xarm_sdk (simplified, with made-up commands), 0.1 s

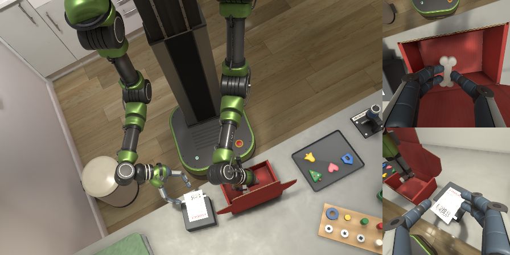R 527 -181 994, 65 50 -57, 61 -79 0, 56, tips 0 -37 145, 12 36 146, -12 36 146. L 562 55 931, 0 0 -100, 19 98 0, 12, tips 0 16 146, 12 -12 147, -12 -13 146. Base. Camera 905 1 2394, -41 -5 -91, 28 94 -17
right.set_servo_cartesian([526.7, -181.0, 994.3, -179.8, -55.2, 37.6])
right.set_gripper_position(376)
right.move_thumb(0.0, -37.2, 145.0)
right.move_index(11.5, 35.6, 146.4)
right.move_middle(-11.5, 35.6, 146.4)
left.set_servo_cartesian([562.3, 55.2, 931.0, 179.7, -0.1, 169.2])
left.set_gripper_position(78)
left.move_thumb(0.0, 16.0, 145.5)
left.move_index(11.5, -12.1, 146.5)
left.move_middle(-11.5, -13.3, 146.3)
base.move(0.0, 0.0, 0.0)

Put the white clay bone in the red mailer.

right.set_servo_cartesian([526.9, -181.2, 994.1, -179.8, -55.2, 37.7])
right.set_gripper_position(378)
right.move_thumb(0.0, -36.9, 145.0)
right.move_index(11.5, 36.1, 146.4)
right.move_middle(-11.5, 36.1, 146.4)
left.set_servo_cartesian([563.5, 55.9, 921.3, 179.7, -0.1, 169.2])
left.set_gripper_position(0)
left.move_thumb(0.0, 9.9, 143.6)
left.move_index(11.5, -5.5, 143.9)
left.move_middle(-11.5, -10.2, 145.3)
base.move(0.0, 0.1, 0.0)
